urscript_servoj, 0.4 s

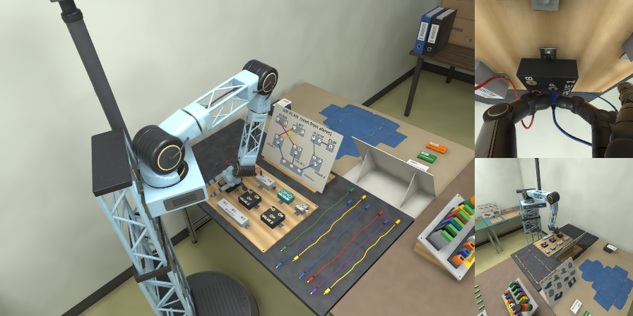R joints -25 80 6 118 118 42 62, 339 387 66, -23 63 -74, -94 -34 0, 6, tips 0 -17 158, 30 117 163, 0 13 160, -30 116 164. Torso joints 839. Camera 100 -960 1393, 17 74 -66, 94 -32 -11
servoj([-0.4324, 1.4008, 0.1047, 2.0536, 2.0639, 0.7303, 1.0742])
rq_move(244)
set_thumb([0.000, -0.017, 0.158])
set_index([0.030, 0.117, 0.163])
set_middle([0.000, 0.013, 0.160])
set_ring([-0.030, 0.116, 0.164])
set_torso([0.839])

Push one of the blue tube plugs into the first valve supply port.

servoj([-0.4325, 1.4098, 0.1047, 2.0468, 2.0640, 0.7295, 1.0732])
rq_move(255)
set_thumb([0.000, -0.003, 0.150])
set_index([0.030, 0.104, 0.171])
set_middle([0.000, -0.007, 0.147])
set_ring([-0.030, 0.105, 0.172])
